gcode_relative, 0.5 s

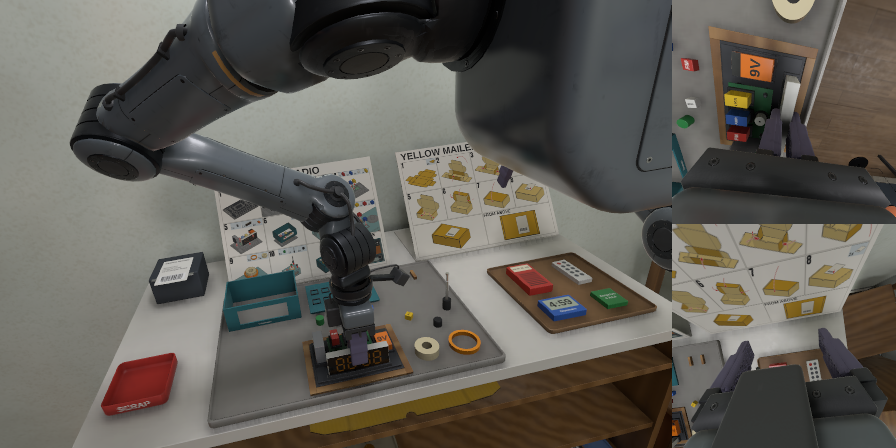R 537 -260 214, 42 0 -91, 0 -100 0, 94. L 243 235 59, 0 0 -100, -100 1 0, 13. Base. Camera -278 320 557, 90 -12 -42, -18 -98 -10

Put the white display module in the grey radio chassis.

T2 G91 G1 X0.0 Y-0.2 Z0.6 A0.0 B0.0 C0.0 S27.9
